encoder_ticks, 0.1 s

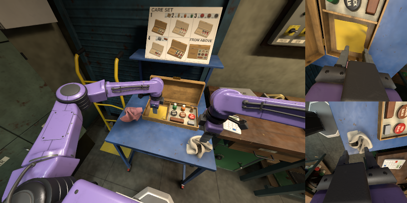R joints 144 36 47 118 -31 -82 -8, 416 -136 982, 0 0 -100, 100 2 0, 50. L joints 103 32 74 90 -60 -92 -4, 573 123 910, 16 0 -99, -99 -3 -16, 44. Torso joints 692. Base. Camera 129 22 1412, 69 20 -69, 27 -96 0
3683,2454,2588,3396,1697,1120,1955,50,3221,2418,2895,3070,1370,1006,1997,44,692,0,0,2048

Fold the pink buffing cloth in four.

3683,2454,2588,3396,1697,1119,1955,50,3251,2481,2889,3105,1405,978,1972,44,692,0,0,2048
